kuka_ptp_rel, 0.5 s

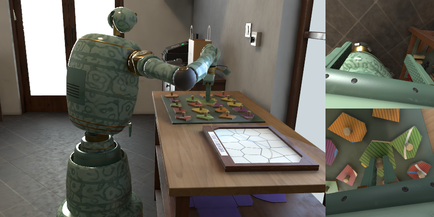R joints 125 107 -93 130 142 -130 127, 334 -465 890, 1 1 -100, -84 -55 -1, 14. L joints 0 -1 3 104 34 -107 71, 348 255 492, -1 0 -100, 65 -76 0, 110. Torso joints 172. Base. Camera -820 -1322 1243, 68 68 -28, 71 -70 2

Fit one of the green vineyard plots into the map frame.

R: PTP_REL {A1 -5.62, A2 16.44, A3 7.39, A4 -11.79, A5 -1.59, A6 -3.44, A7 -23.18}
R: GRIP(0.0)
L: PTP_REL {A1 0.01, A2 -0.03, A3 0.01, A4 0.09, A5 0.01, A6 -0.11, A7 0.04}
